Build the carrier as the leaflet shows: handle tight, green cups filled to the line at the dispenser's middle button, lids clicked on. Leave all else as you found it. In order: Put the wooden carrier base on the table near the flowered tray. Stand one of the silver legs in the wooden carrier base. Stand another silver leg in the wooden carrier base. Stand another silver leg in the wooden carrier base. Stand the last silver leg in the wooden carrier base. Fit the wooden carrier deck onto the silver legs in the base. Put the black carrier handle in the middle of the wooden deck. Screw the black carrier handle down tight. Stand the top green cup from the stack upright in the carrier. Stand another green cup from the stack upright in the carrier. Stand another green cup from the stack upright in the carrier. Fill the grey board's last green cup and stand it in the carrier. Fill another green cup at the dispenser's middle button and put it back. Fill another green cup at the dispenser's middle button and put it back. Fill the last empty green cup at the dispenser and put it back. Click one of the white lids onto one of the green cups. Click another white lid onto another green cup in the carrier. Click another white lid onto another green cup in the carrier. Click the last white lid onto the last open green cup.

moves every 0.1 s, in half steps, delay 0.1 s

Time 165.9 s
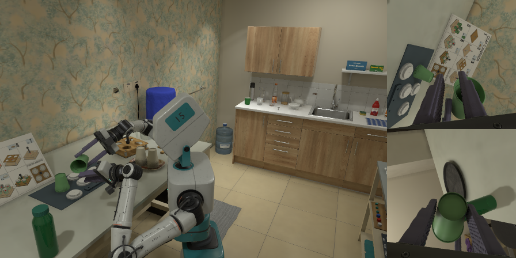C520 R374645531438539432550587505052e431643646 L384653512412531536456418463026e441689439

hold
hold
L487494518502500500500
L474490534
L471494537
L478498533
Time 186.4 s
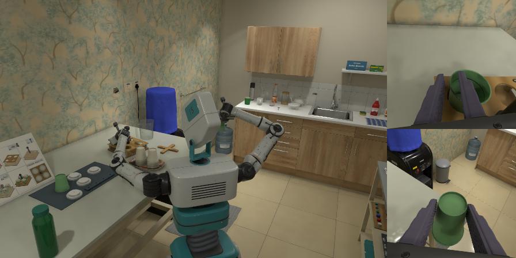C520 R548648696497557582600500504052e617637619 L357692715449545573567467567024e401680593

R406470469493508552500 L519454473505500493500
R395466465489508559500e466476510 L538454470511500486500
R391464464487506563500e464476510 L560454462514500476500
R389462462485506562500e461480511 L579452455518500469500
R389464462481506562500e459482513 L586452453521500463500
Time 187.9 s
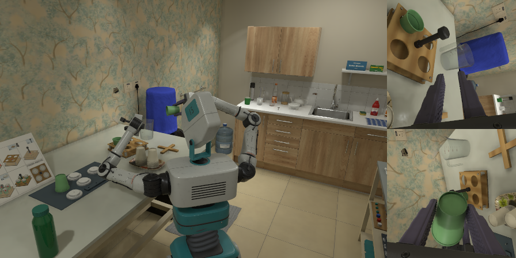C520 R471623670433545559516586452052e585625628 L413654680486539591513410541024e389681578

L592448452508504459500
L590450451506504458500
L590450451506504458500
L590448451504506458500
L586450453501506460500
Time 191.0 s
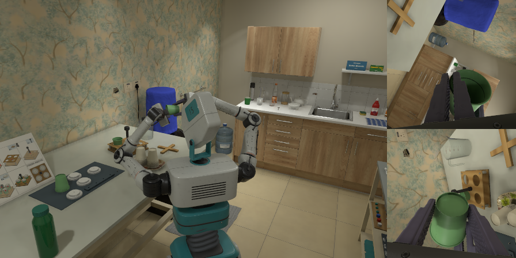C520 R472622671432544559514587452058e585624628 L462629664517532593456418536007e406668597

R498504498500498500500
hold
hold
R500500500500500500500
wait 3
R500500500
hold
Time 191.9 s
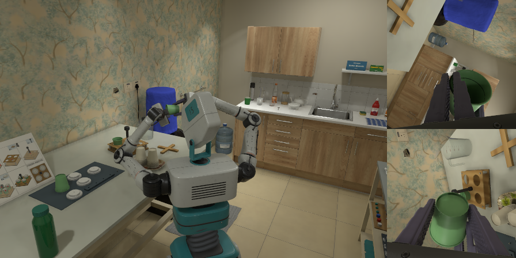C520 R471622671432543559514587452058e585624628 L462629664517531593456418536008e406668597

hold
hold
R500500500500500500518
hold
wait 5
R510494490 L493498493
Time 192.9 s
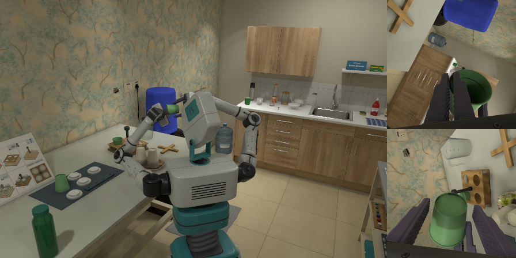C520 R471622671432544559514587452076e585624628 L462629664517531594455418535007e406668597

R527486474500500498500 L483496483
R545478465501498496500 L470500486501502506500
R557478466506496491500 L458514505501504518500
R574492485514492476500 L446528531502506533500
R594514509528486456500 L435542553502508543500
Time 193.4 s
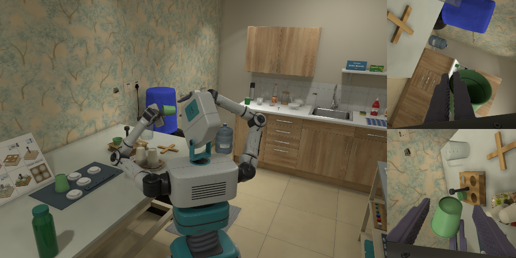C520 R482618664433545559520588456076e592624626 L454630663516532593464414536007e402670594

R608524522535480443500 L431548565503510549500
R611528526535478439500 L431548567503510551500
R611528526533476439500e549520487 L431548567502510553500
R609530526530474436500e546518484 L431550567501512553500
R611530526528472436500 L431548565501514551500
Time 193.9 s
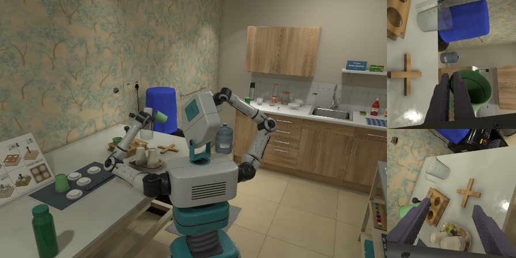C520 R512624669448557564569572492076e606629623 L436643681509536593511407535007e395677587

R609528526526470436500 L431548565501512551500
R611528526524468437500 L431550567499512551500
R611528526522468437500 L431548567499514551500
R602526523517470442500 L433548565497514550500
R582520519511474449500 L433548565497514552500
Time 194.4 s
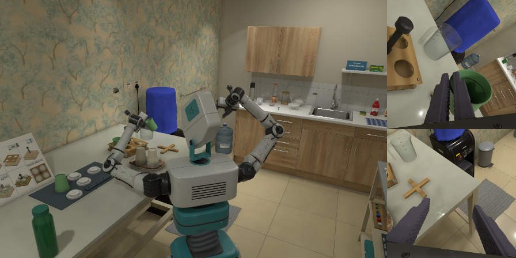C520 R542632676467568565594519528076e617637620 L417657699503540591557424532007e393679585

R555512512508482467500 L433546567497516552500
R521506506 L433546567497516550500
R504500501501500496500 L436548560496514546500
R498500500 L444552549497512538500
L460552531500508524500
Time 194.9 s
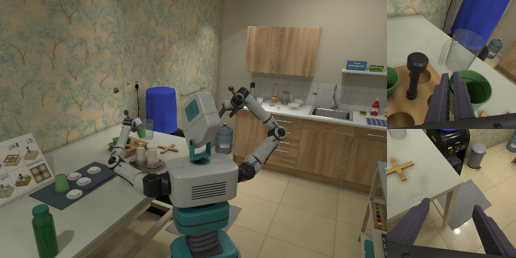C520 R551634678474571565592499539076e620639619 L399670717497544590588459524007e398677590

L475550512500502512500
L487534502
L496514499
L500502500
hold
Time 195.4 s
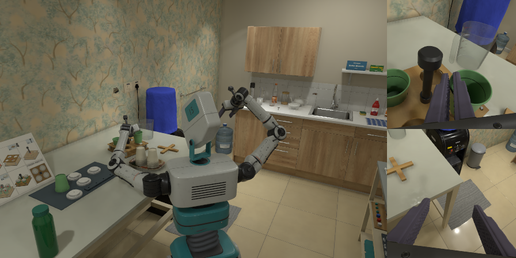C520 R551634678474571565592499538076e620639619 L393679719495544590592467522007e398681590

hold
L499508508498500502500
L494524521497502504500
L496538522497502504500
L498548512
L500546502
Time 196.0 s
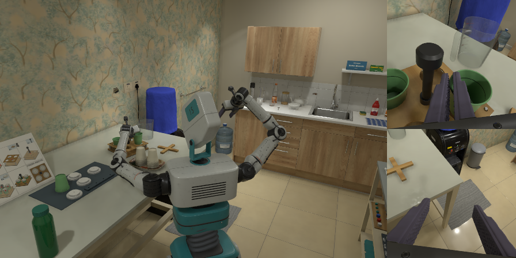C520 R551634678474571565592499538076e620639619 L393684723495546589593469522007e401681593

L498534498502500500517
L500518498
L500508500
hold
L500500500
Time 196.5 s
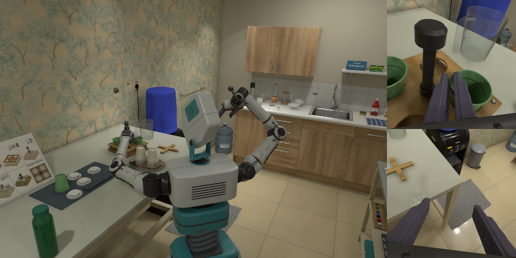C520 R551634678474571565592499538076e620639619 L393692723494545589593469521020e400685591

hold
hold
hold
L505482495
L511462486
L519446473498502502500
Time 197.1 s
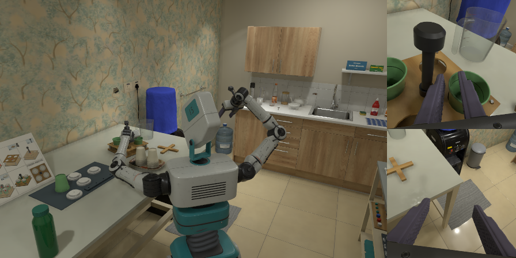C520 R551634678474571565592499538076e620639619 L393689722494545589593469521024e400685591

L531442465497504504500
L545434453497508508500
L555428443494510509500
L558426439494512509500
L560426440494514509500
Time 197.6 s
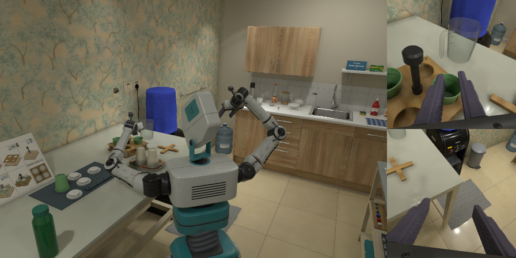C520 R551634678474571565592499538076e620639619 L404672710497548588596476517024e395679587

L560426438494512509500
L560424438496512509500
L560424438496514509500
L560426438494514509500
L560426438494514509500
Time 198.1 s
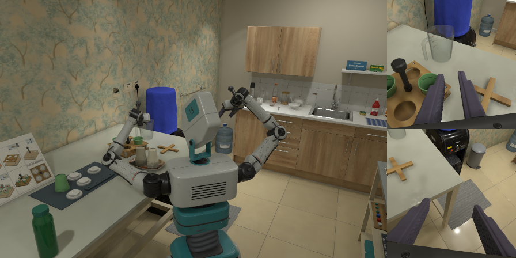C520 R551634678474571565592499538076e620639619 L420651692502551586599485506024e393669584

L560424440496512509500
L560424440496512509500
L560426438494514509500
L560426438496514509500
L558428439496512509500
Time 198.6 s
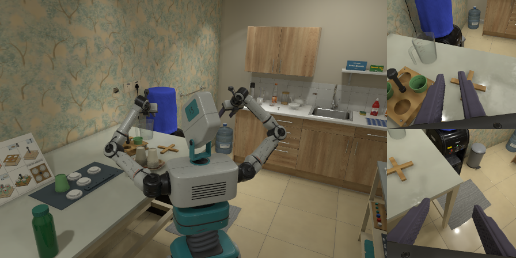C520 R551634678474571565592499538076e620639619 L437631675508554584600494494024e397654585

L550436448497510508500
L540450459497510506500
L522474478
L507492493
L500500502500500500500
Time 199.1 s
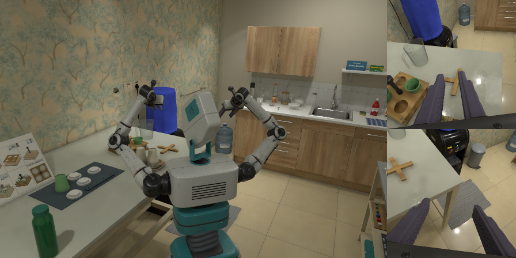C520 R551634678474571565592499538076e620639619 L447618664511556582599500487024e404642585

hold
hold
hold
L498500500 B500500502
B500500507
B500500515
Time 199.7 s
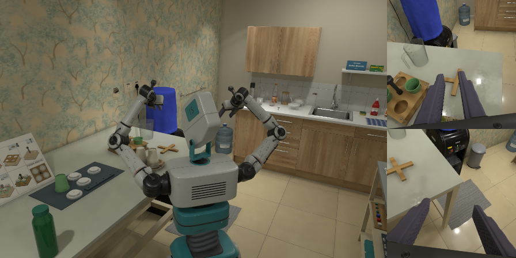C520 R551634678474571565592499538076e620639619 L447618665511556582599500487024e404642585

B501500524
L498500500 B501500532
R498500502 L498500500 B501500540
B501500547
L498500498 B501500553
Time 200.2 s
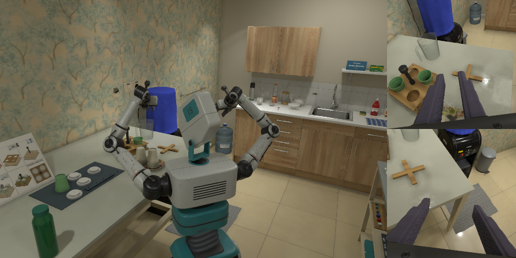C520 R537634682467571562588499547076e612639629 L435618657503556582600500497024e400642574

R498500500 B501500559
B502500564
B502500569
R498500500 B502500574
B502500577
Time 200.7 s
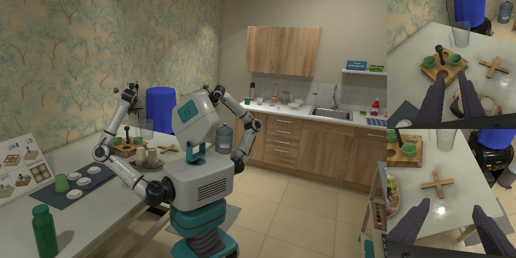C520 R504634684454571553575499566076e589639650 L410618636484556581598500520024e396642547

Re505496495 L498498498 B502500579
B502501581
R500498500 B502501582
B502500582
B502500582
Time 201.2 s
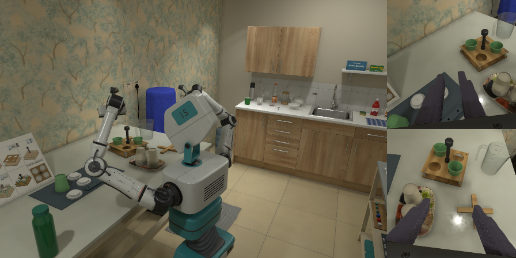C520 R462634674440571537551499586076e553638667 L386618601460556572587500548024e399642511

B502500580
B501500577
B501500574
L502500500 B502500570
B502500566
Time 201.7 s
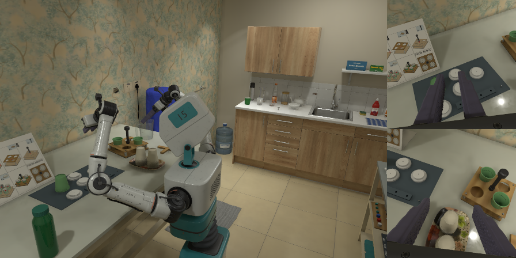C520 R425634653432571517524499597076e514638674 L374618561440556557569500572024e414642479

B502500560
R502500500 B501500554
B501500548
L502500502 B501500541
R500500502 B501500533
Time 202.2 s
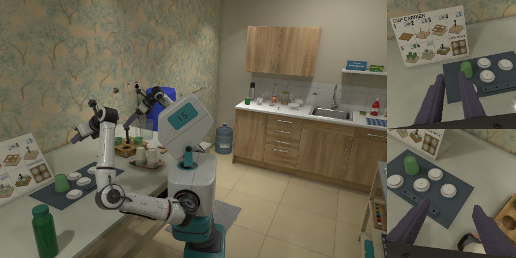C520 R402634631430571502501499600076e485638671 L374618530429556543551500586024e430642459

B500500525
R502500502 L500500502 B500500517
R504500503 L499500504 B500500509
hold
R500500502 L500500502
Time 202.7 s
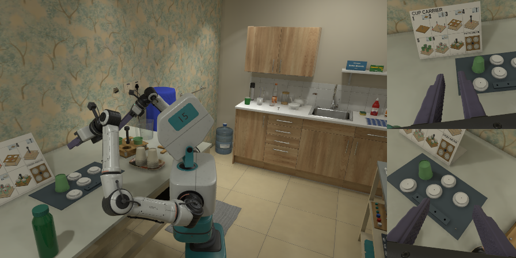C520 R395634622430571496493499600076e474639668 L375618518426556536544500590024e437642453

hold
hold
hold
hold
R478522486500498500500
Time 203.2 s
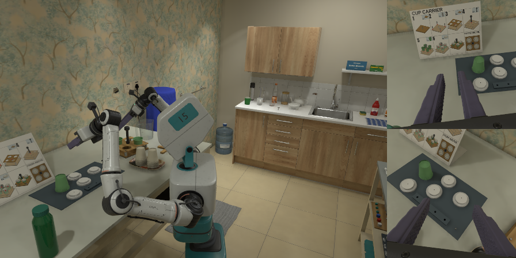C520 R395634622430571496493499600076e474639668 L375618519426556536544500590024e437642453

R454546471500496498500
R436564462501496496500
R427570456501496496500
R425572454500496498500
R425572456498494498500
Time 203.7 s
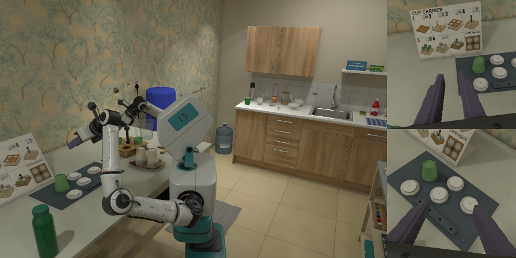C520 R380649613432573494490499599076e467641666 L375618519426556536544500590024e437642453

R425574456498494498500
R425574454500494498500e456510474
R425572454
R425572454500496500500
R425574454498494498500
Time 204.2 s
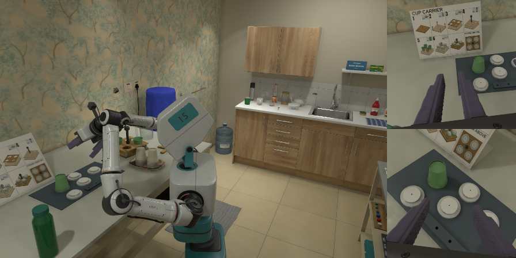C520 R360669601434575491485499599076e454644659 L375618519426556536544500590024e437642453

R425572456498494498500
R425572456500494500500
R427570456500494500500
R436562460
R449548468500496500500
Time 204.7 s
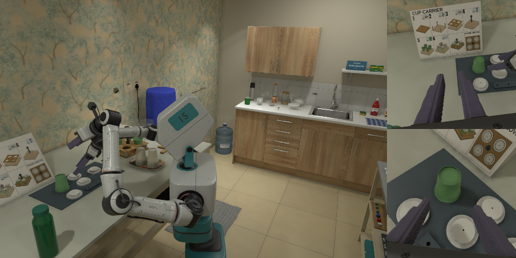C520 R340689589437577487480500598076e440651646 L375618519426556536544500590024e437642453

R470524484
R491506496
hold
hold
hold
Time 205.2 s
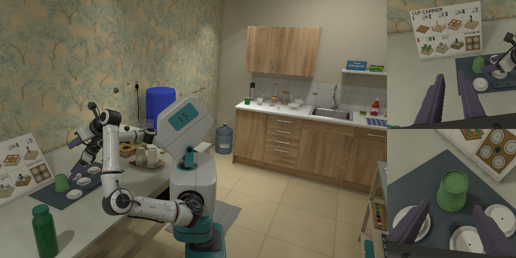C520 R335694586437577486479500598076e435654641 L375618519426556536544500590024e437642453

hold
R498498500
hold
R500498500
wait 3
R482508497500500500497
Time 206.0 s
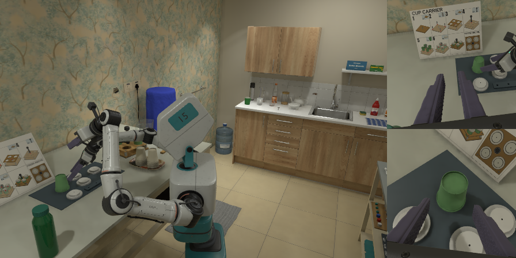C520 R335693586437577486479500598076e435654641 L375618519426556536544500590024e437642453

R463516493500500500496
R455520490
R453516489
R457516490500502500497
R461514491
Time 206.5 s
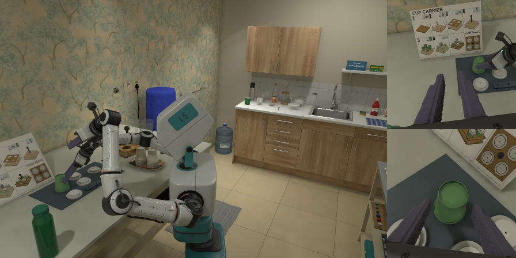C520 R326697584438577486478500598072e431657633 L375618519426556536544500590024e437642453

R477510494500500502497
hold
R500498502
R500498502500500500497
hold
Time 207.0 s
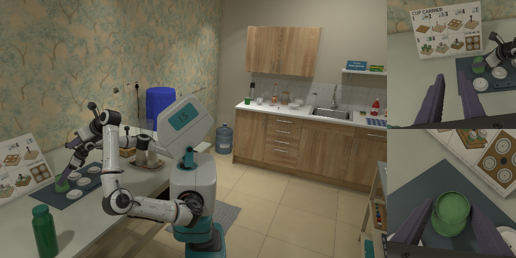C520 R321699583437577486479500598066e428659627 L375618519426556536544500590024e437642453

R500502500500500500497
hold
R500500500500500500497
hold
hold
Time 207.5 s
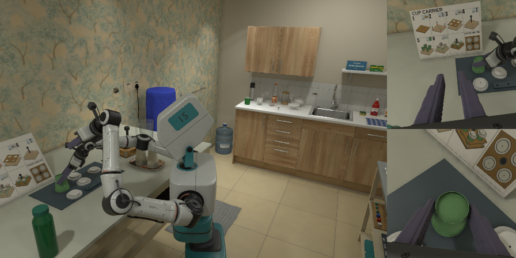C520 R320699583437577486479500598059e428659627 L375618519426556536544500590024e437642453

R500492500500500500497
R500484500
R500474500
R500464498
R500450498
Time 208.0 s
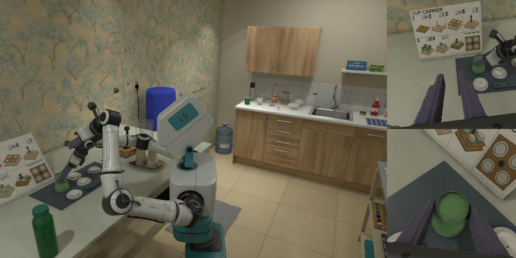C520 R320696583437577486479500598057e428658626 L375618519426556536544500590024e437642453

R500442500
R500440502500500500497
R500446500500500500496
R500458500500500500508
R500474500
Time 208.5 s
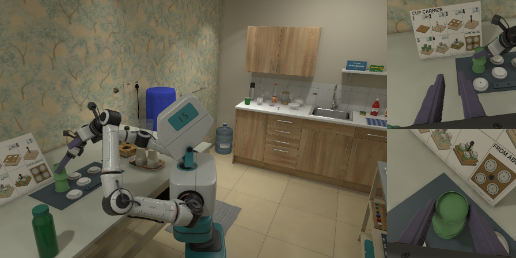C520 R320681583438577486479501598056e429651620 L375618519426556536544500590024e437642453

R498486500500500500508
hold
R500500500500500502508
hold
R500502500500500500500
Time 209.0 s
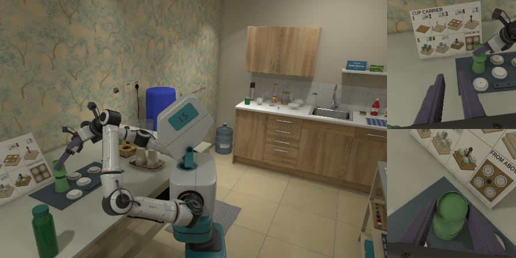C520 R320677583437577486479500598054e429650618 L375618518426556536544500590024e437642453

R500502500
hold
R500500500500500500508
hold
hold
R522486504486516501500 L500514522520494491500
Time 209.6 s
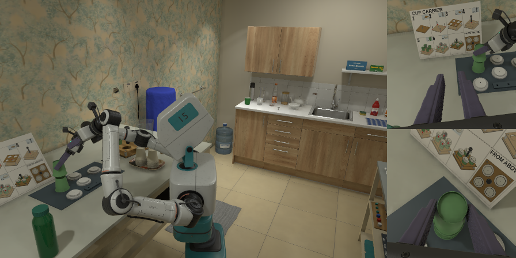C520 R320678583437577486479500598053e429650618 L375618519426556536544500590024e437642453

R545472508469530504500 L500530545542486483500
R566464516454538506500e546484616 L503540564553482477500
R578460516442542504500 L503544572562480473500
R585454515435544502508 L502546576565480467500
R585452513433544502500 L501548575566482463500
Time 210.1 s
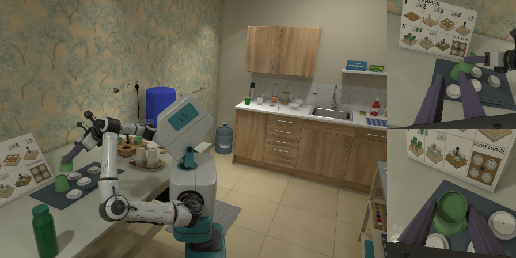C520 R333670585429568481505531595052e438647641 L376626531429552548529460587024e433650454

R587454514431542500500 L502548578564482461500
R587452514429540497500 L502548576564484459500
R587452516430538495500 L502548576563486455500
R585452515428534495500e565516559 L502548576560486452500
R585452515426530495500e566518553 L502548576558488452500
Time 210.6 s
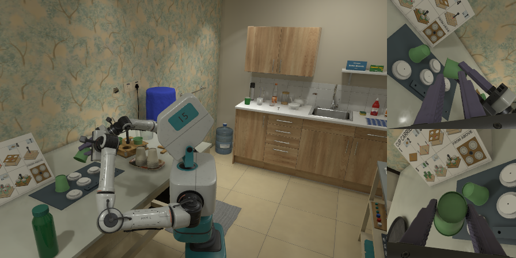C520 R357658589419552472534581548052e455650663 L376639552439543566491413548024e426667459

R587452516426528495500e564524548 L504548576556490449500
R579456514432524494500e558522539 L504544568552492450500
R565462512440518493500 L503538560545494455500
R542474506460510495500 L501524539528496470500
R518490503484504497500 L499510514510498488500
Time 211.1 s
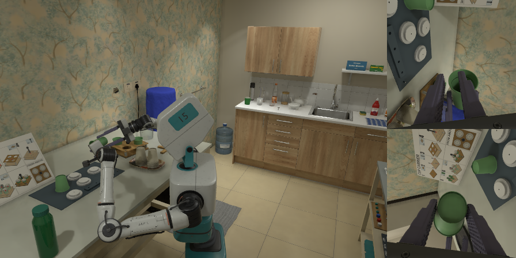C520 R378646593413534464542589481052e471656675 L377651571449532580447415501024e424686468

L500502500502500498500
L500500498
hold
L501496516
L501492537
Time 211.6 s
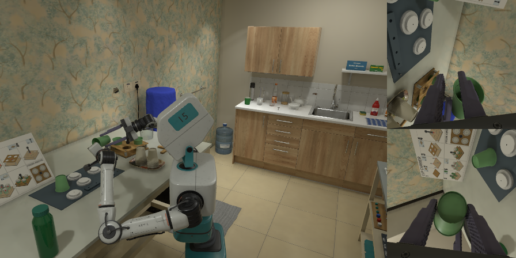C520 R381644593413532463543587474052e473657676 L377652573451531581443418496024e424688469

L504492547
L502496543
L501500529
hold
hold
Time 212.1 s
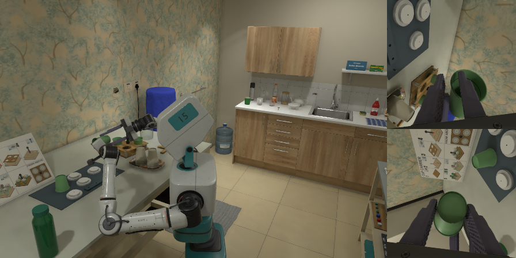C520 R381644593413532463543587474052e473657676 L378651583451531581443418497024e422685477

L500498498500500500476
L500500500
hold
hold
hold
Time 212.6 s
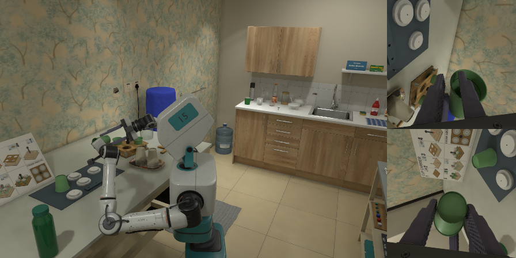C520 R381644593413532463543587474052e473657676 L378651583451531581443418497024e422685477

hold
hold
R500500498500500500508
R500500498500500500508
R500502498500500500508
